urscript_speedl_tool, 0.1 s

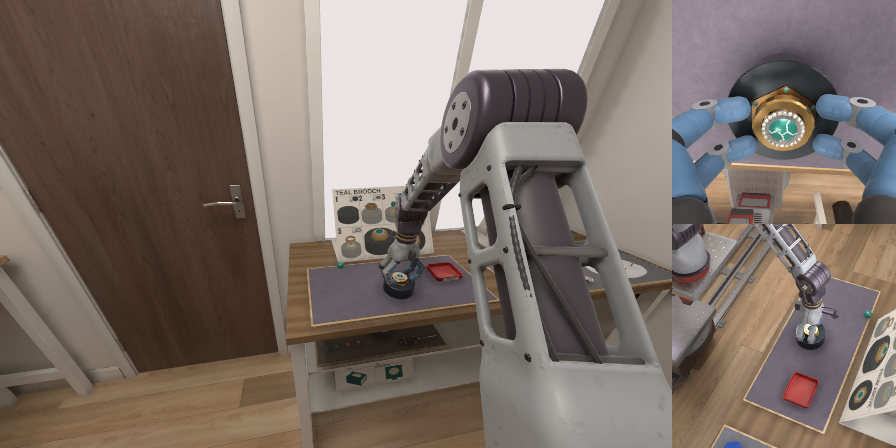R 211 482 593, 0 100 0, 97 0 26, 49, tips 18 -32 131, 18 32 131, -18 32 131, -18 -32 131. Camera 1332, 0 43 90, 100 0 0

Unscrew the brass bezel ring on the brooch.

speedl(in_tool([0.000, 0.000, 0.000, 0.00, 0.00, 2.08]), a=5)
rq_move(157)
set_thumb([0.000, 0.000, 0.000])
set_index([0.000, 0.000, 0.000])
set_middle([0.000, 0.000, 0.000])
set_ring([0.000, 0.000, 0.000])
